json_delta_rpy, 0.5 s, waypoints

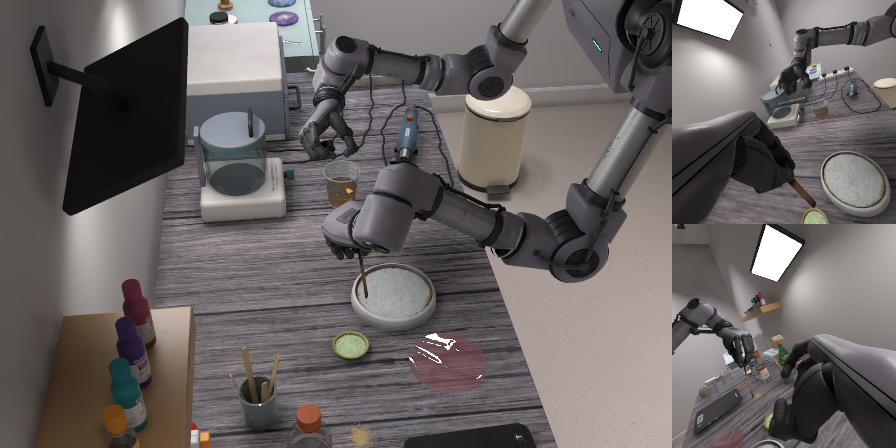R 475 -93 268, -37 78 -50, 81 54 22, 15, tips 16 25 108, 23 67 110, 5 43 74, -11 40 66, -27 38 59. L 464 151 259, -15 -25 -96, -49 86 -15, 0, tips 13 -40 124, 21 -48 125, 5 -52 126, -11 -47 122, -28 -49 109. Base. Camera 605 1150 1154, -7 -76 -64, -99 10 -1

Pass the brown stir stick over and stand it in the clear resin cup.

{"right": {"position": {"x": 0.0, "y": 0.0, "z": -0.2}, "thumb": {"thumb_x": 0.0, "thumb_y": 0.1, "thumb_z": 0.0}, "index": {"index_x": 0.1, "index_y": 0.1, "index_z": 0.0}, "middle": {"middle_x": 0.0, "middle_y": 0.3, "middle_z": -0.3}, "ring": {"ring_x": 0.0, "ring_y": 0.0, "ring_z": 0.1}, "little": {"little_x": -0.2, "little_y": -0.3, "little_z": -0.2}}, "left": {"position": {"x": -0.2, "y": -0.1, "z": 0.0}, "rotation": {"roll": 0.1, "pitch": 0.0, "yaw": 0.0}, "thumb": {"thumb_x": 2.0, "thumb_y": -4.7, "thumb_z": -1.2}, "index": {"index_x": -0.2, "index_y": 4.0, "index_z": -0.6}, "middle": {"middle_x": 0.0, "middle_y": 2.0, "middle_z": -0.7}, "ring": {"ring_x": -0.4, "ring_y": -0.7, "ring_z": 0.0}, "little": {"little_x": 0.2, "little_y": 0.0, "little_z": 0.0}}, "base": {"forward": -0.2, "left": -36.2, "turn_left": -3.0}}
